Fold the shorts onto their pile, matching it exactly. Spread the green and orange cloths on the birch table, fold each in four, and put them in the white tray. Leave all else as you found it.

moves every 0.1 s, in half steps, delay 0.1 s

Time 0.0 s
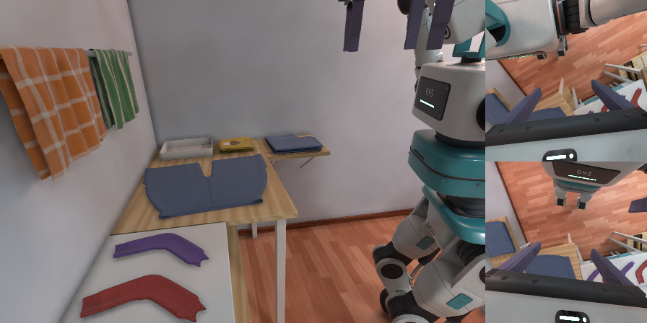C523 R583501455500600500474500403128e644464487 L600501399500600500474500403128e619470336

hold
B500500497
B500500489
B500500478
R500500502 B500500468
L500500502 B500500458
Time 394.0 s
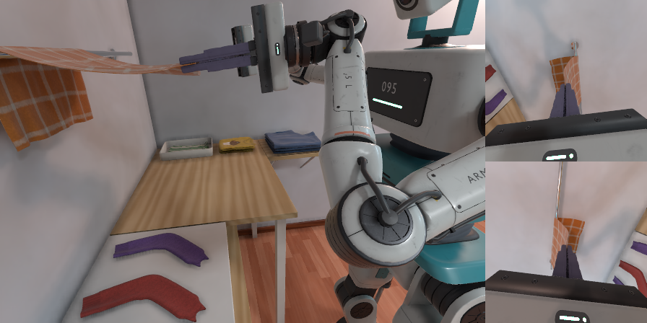C523 R471501431405510471510599501002e561519515 L479501365401510506490401499002e535545306

B463500500
B476500500
B490500500
hold
hold
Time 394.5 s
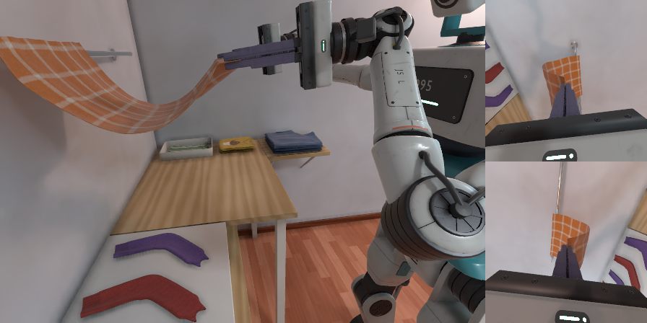C523 R485501432405510471510599501002e579519516 L494501367401510506490401499002e553545308

hold
hold
hold
L500500500
hold
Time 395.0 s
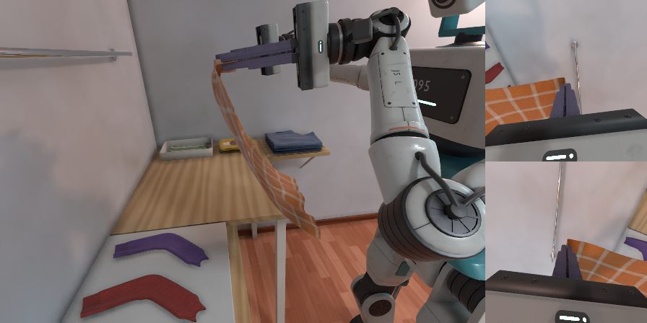C523 R484501432405510471510599501002e578519516 L493501367401510506490401499002e552545308

hold
hold
hold
hold
hold
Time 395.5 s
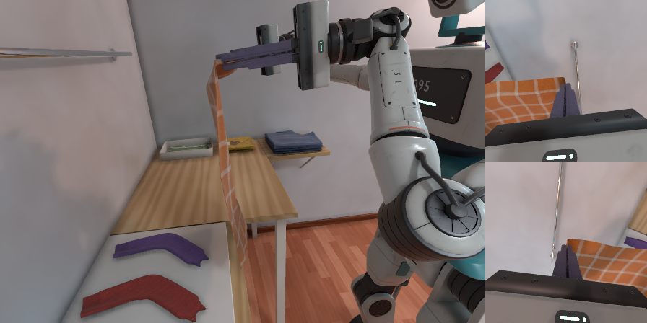C523 R485501432405510471510599501002e578519516 L493501367401510506490401499002e553545308

hold
hold
hold
hold
hold
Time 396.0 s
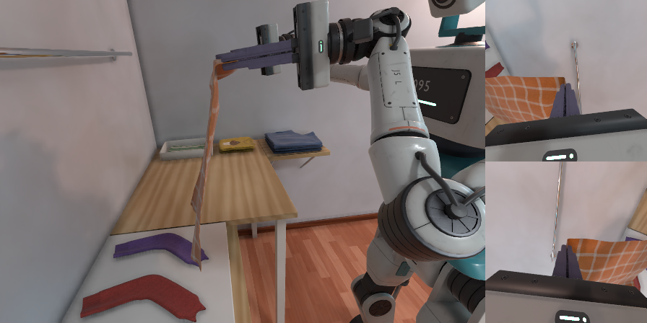C523 R485501432405510471510599501002e578519516 L493501367401510506490401499002e553545308

hold
hold
hold
hold
hold
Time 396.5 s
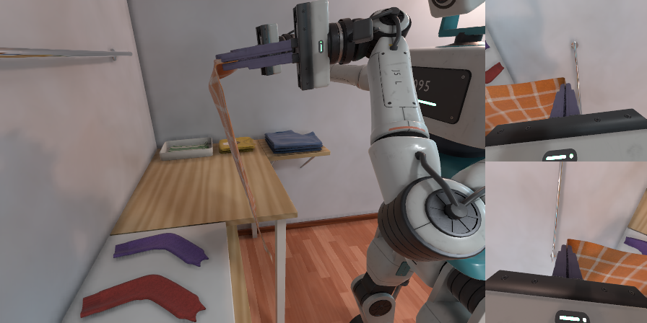C523 R485501432405510471510599501002e578519516 L493501367401510506490401499002e553545308

R501500482 L497500480
R500502462500502498500 L496502460500502498500
R500502446 L496502446
R499502442500502498500 L493502442500502496500
R499502444500504496500 L493502442500502496500
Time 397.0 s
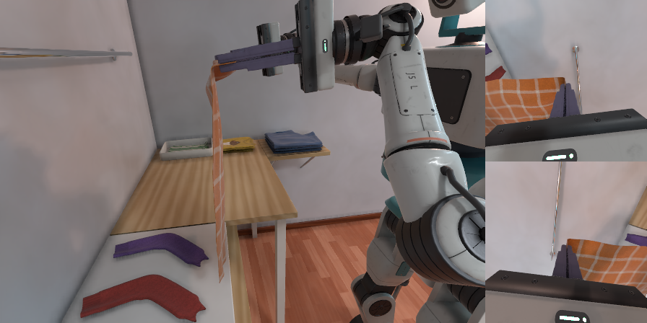C523 R485501423405511472511599501002e571518512 L492501357401511507489401499002e555546301

R499500444 L495502442500502498500
R502500446500502498500 L496502446500502498500
R502502456500502498500 L496500454502502498500
R501502476 L497500474
R500500494
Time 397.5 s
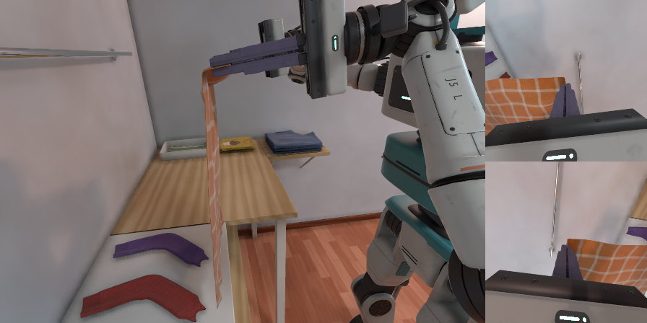C523 R485502409404513474514599501002e556516499 L491502343401513509486401498002e562549289

hold
hold
hold
hold
hold
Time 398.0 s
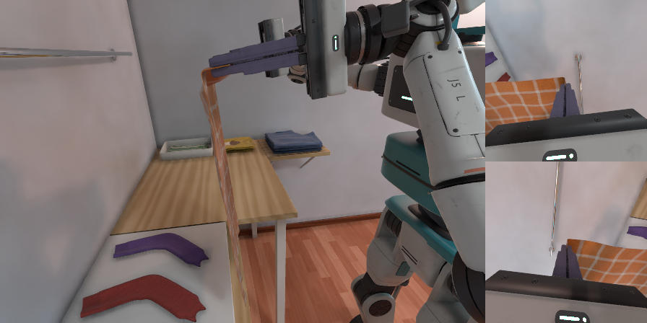C523 R485502409404513474514599501002e556515498 L491502343401513509486401498002e563549288

R498502500
hold
hold
hold
hold
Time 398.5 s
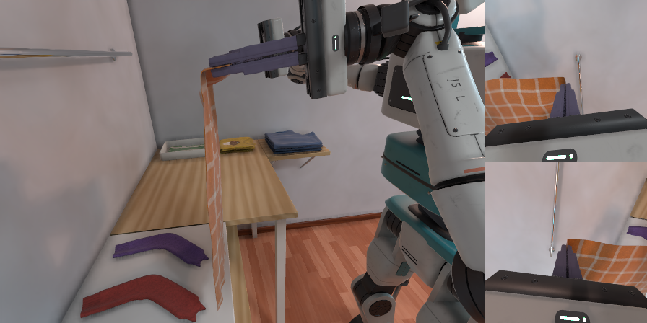C523 R485502409404513474514599501002e556516498 L491502343401513509486401498002e563549288

hold
hold
B500500501
B500500506
B498500514
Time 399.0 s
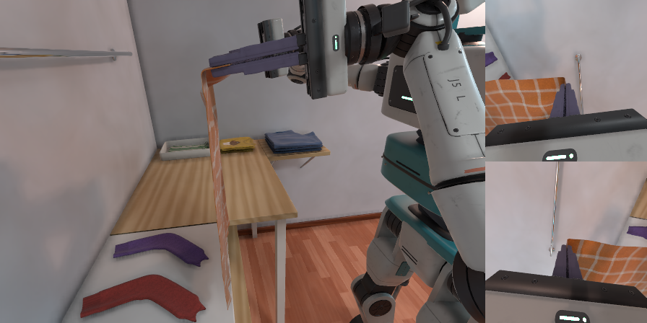C523 R485502409404513474514599501002e556516498 L491502343401513508486401498002e563549288

B497500523
R502498498 B496500530
L502500498 B496500537
R500500498 B495500544
R500500498 B494500551
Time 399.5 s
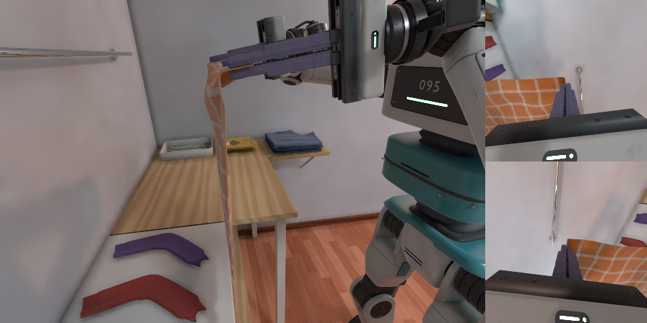C523 R485502393408513463513599502002e547516490 L499502328401513497487401497002e574549282

L502500498 B493499557
B492499562
R500500500 B491500566
B491500570
R502500498 B491499574
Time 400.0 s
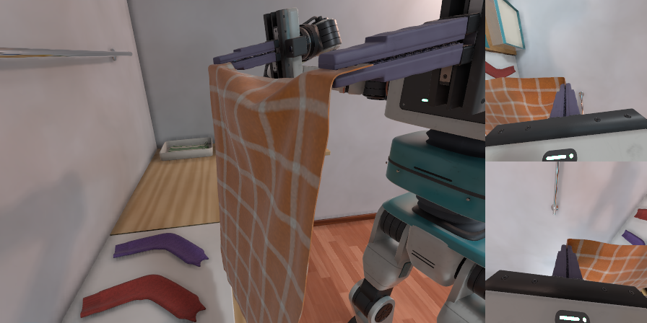C523 R492502359419513443512599506002e530515469 L521502299404513474488401494002e604549273

B491499578
L500500500 B490499580
B490499580
B490499580
B490500581
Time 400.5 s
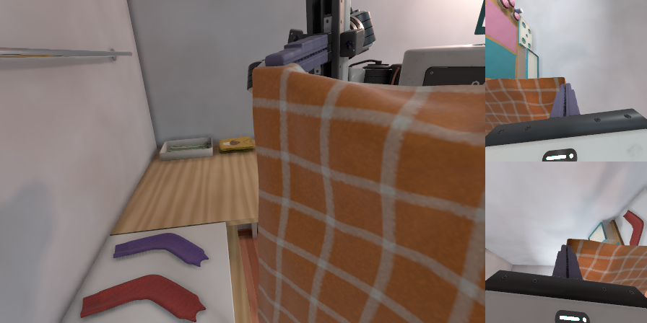C523 R513502319440513421510599509002e516515436 L559502271416513447490401490002e645549271

R500500500 B490500580
B491499578
B491499575
B491499571
B491499567
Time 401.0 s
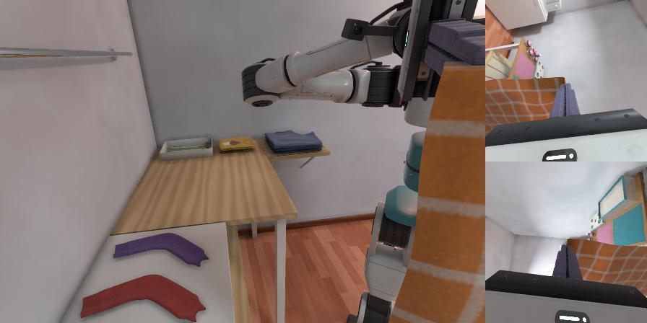C523 R544502288467513407507599512002e512515400 L602502255436513424493401488002e685549282

B492500563
B493500558
B494500552
R498500502 L498500500 B495500546
B495500539
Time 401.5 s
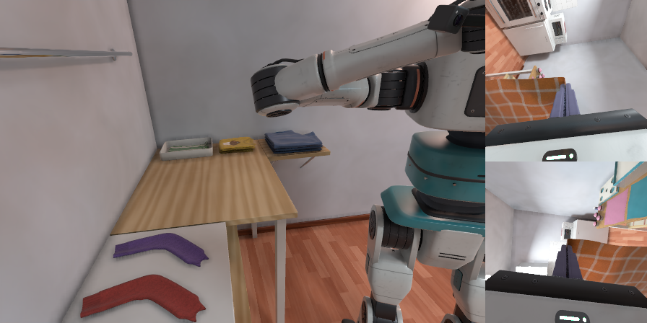C523 R573502272488513402504599513002e517515372 L637502253455513412496401487002e713549298

R498500500 L498500500 B496499531
B497500524
B498500516
R498500500 L498500498 B499500508
B498500502
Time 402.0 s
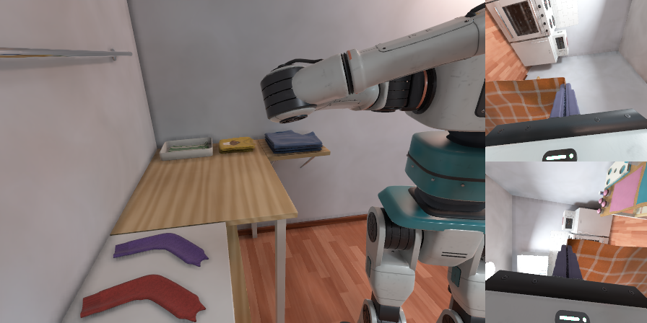C523 R587502267498513401503599513002e521516360 L652502254464513408498401486002e724549308

B493500500
R500500502 B485500500
B476500500
B468500500
B462500500
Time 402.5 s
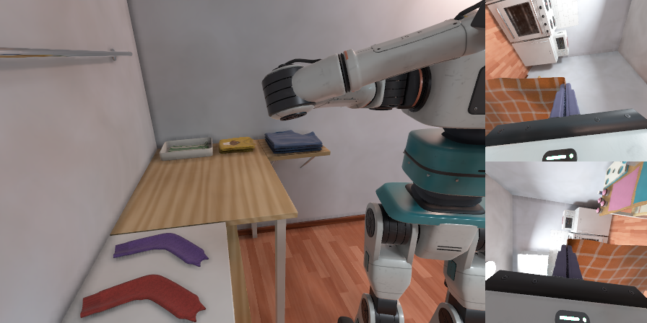C523 R588502275498513401503599513002e522516366 L653502262464513408498401486002e725549315

B456500501
B450500501
B444500500
B440500500
B436500500
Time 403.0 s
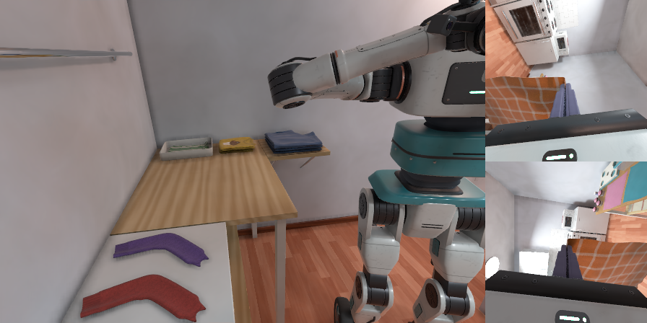C523 R593502302498513401503599513002e527516391 L658502289464513408498401487002e731549340

B434500500
B432500500
B431500500
B431500500
B433500500
